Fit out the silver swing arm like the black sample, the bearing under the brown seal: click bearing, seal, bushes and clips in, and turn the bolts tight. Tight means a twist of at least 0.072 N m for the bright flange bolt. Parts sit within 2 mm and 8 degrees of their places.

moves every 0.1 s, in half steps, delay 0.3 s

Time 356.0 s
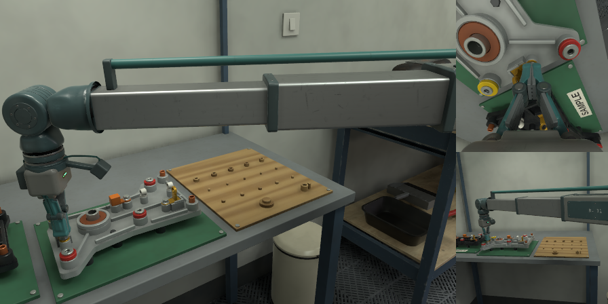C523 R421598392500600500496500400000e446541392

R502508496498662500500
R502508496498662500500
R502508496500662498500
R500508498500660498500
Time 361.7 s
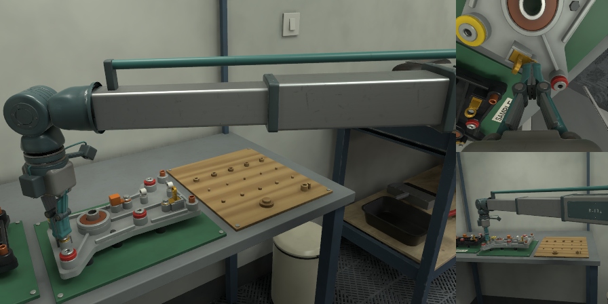C523 R421598392499600500588501453000e446541392

R502508498500662500500
R502508498500662500500
R502508498498662500500
R502508498498660500500
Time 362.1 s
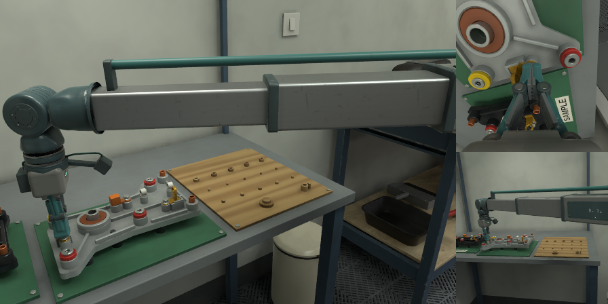C523 R421598392500600500519500402000e446541392

R502508498498660500500
R502508498498660498500
R502508498498662498500
R502508498498662498500
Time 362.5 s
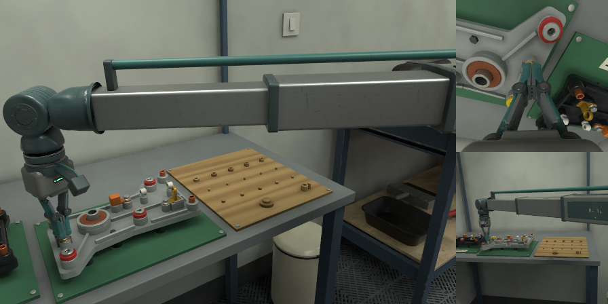C523 R421598392499600500435500424000e446541392

R502508498500662500500
R502508496500662500500
R502508496500662500500
R502508496500660500500
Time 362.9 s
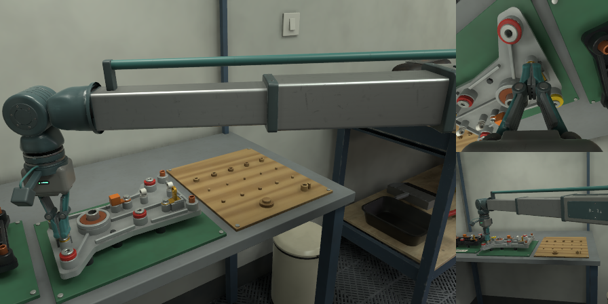C523 R421598392500600500401500514000e446541392

R502508496500652500500
R502508496500612500500
R502508496498564500500
hold
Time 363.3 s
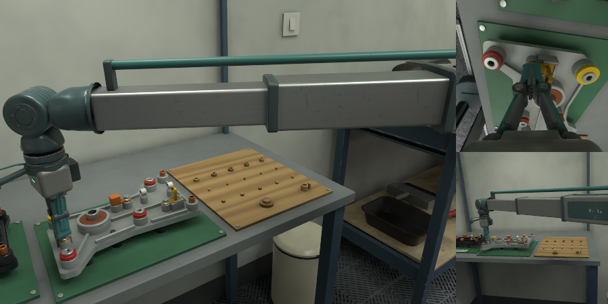C523 R421598392500600501439499579000e446541392

hold
hold
hold
R502504496
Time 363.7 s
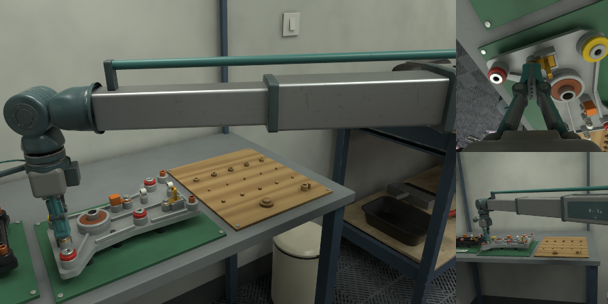C523 R421598392500600500472500596000e446541392

R502498496500494498500
R502498496500452498500
R500498498500404500500
R500498502500366500500
R500498502500350500500
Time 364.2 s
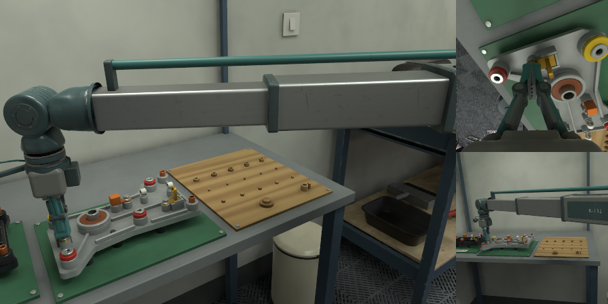C523 R421598391500600500466500594000e446541392

R500500500500344500500
R500500500500342500500
R500500500500342500500
R500500500500342500500
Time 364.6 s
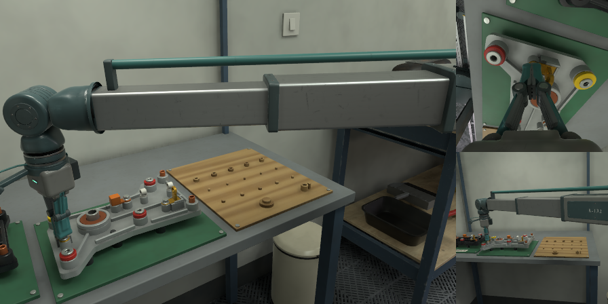C523 R421598391500600500410500543000e446541392

R500500500500342498500
R500500500500340498500
R498500500500340500500
R500500500500340500500
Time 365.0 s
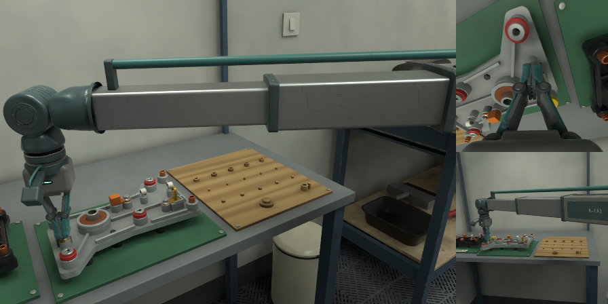C523 R421598391500600500405500468000e447541392

R500500500500342500500
R500500500500342500500
R500500500500342500500
R500500500500342500500
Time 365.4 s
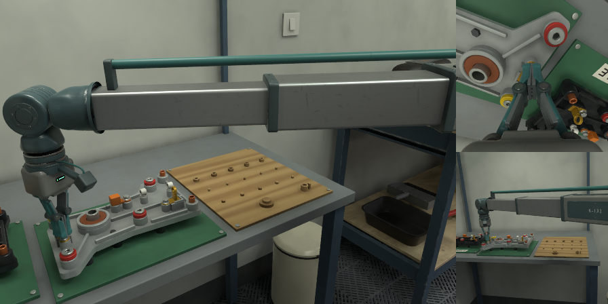C523 R421598391500600500466500406000e446540392

R500500500500342500500
R500500500500342500500
R500500500500340500500
R500500500500340500500
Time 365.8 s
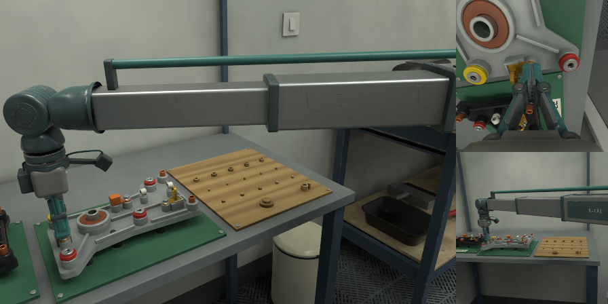C523 R421598391500600500552500414000e447540392

R500500500500340500500
R500500500500342500500
R500500500500342500500
R500500500500342500500
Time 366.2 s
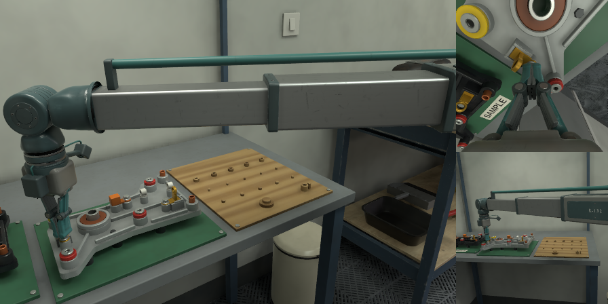C523 R421598391500600500599500487000e446540392

R500500500500342500500
R500502500500350500500
R500506500500390500500
R500510500500446500500
